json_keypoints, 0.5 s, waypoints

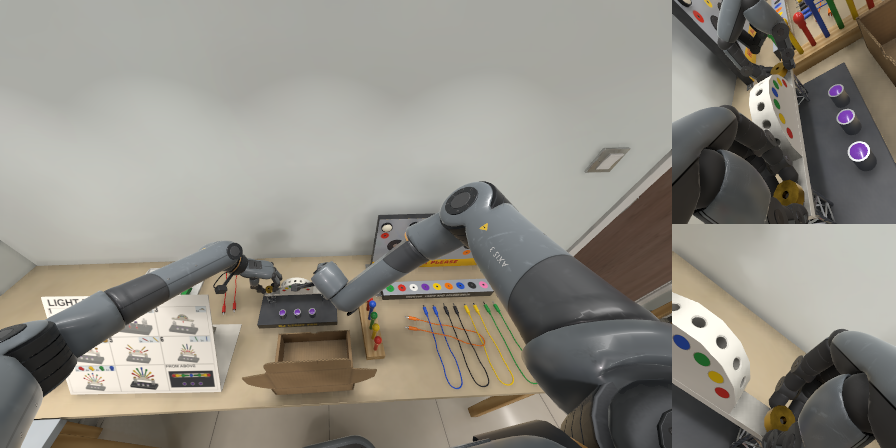R 560 -47 110, -1 1 -100, 99 -14 -1, 17, tips 16 30 123, 25 64 125, 6 64 124, -14 42 57. L 585 142 110, -1 0 -100, -17 99 0, 17, tips 19 -31 123, 25 -65 124, 6 -63 123, -14 -43 56. Base. Camera 132 -14 782, 73 -13 -67, -17 -99 0
{"right": {"points": [561.4, -48.3, 230.4, 542.0, -44.6, 110.6, 578.6, -49.8, 110.2], "thumb": [16.3, 30.3, 123.1], "index": [25.0, 63.7, 125.0], "middle": [5.6, 63.8, 124.1], "ring": [-13.5, 42.4, 56.6]}, "left": {"points": [585.5, 141.6, 230.3, 581.7, 160.1, 110.3, 587.9, 123.9, 110.2], "thumb": [18.9, -30.8, 122.8], "index": [25.1, -64.9, 124.2], "middle": [5.6, -63.3, 123.2], "ring": [-13.6, -42.9, 56.3]}, "base": [0.0, 0.0, 0.000]}

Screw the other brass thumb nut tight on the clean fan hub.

{"right": {"points": [562.4, -45.6, 232.2, 552.7, -39.1, 112.2, 570.3, -52.2, 112.1], "thumb": [19.4, 48.3, 117.1], "index": [23.9, 50.7, 120.8], "middle": [5.6, 55.6, 121.6], "ring": [-13.4, 42.5, 56.4]}, "left": {"points": [586.5, 142.2, 229.7, 588.9, 152.5, 109.7, 581.5, 131.5, 109.8], "thumb": [16.4, -46.4, 117.8], "index": [24.2, -55.2, 121.3], "middle": [5.6, -56.9, 121.3], "ring": [-13.5, -43.1, 56.0]}, "base": [-0.1, 0.0, -0.001]}
